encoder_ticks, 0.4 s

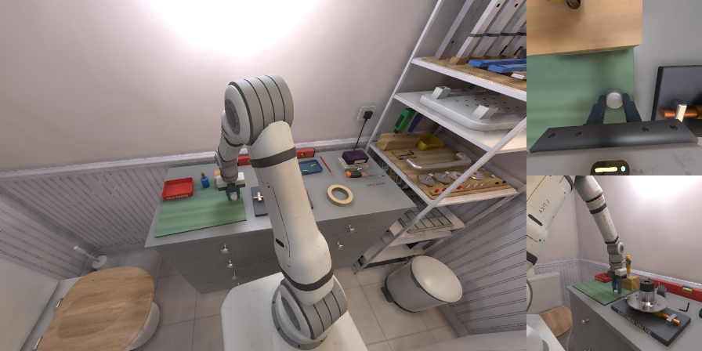R joints -14 29 115 0 36 18, 523 115 32, 0 0 -100, -7 -100 0, 31. Torso joints 510. Base. Camera 2 127 664, 68 -20 -70, -28 -96 0
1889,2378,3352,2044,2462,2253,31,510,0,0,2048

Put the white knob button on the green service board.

1890,2385,3352,2047,2456,2250,0,510,0,0,2048
